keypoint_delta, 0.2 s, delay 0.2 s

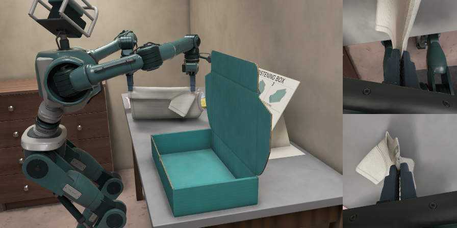R 84 333 1475, 0 100 -1, -17 -1 -99, 4. L -204 330 1523, 1 100 0, -17 0 -98, 4. Base. Camera 497, -1 29 96, 100 4 0

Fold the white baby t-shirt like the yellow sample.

R480464485507500503495500497 L496463535495500508501499497 B500500500
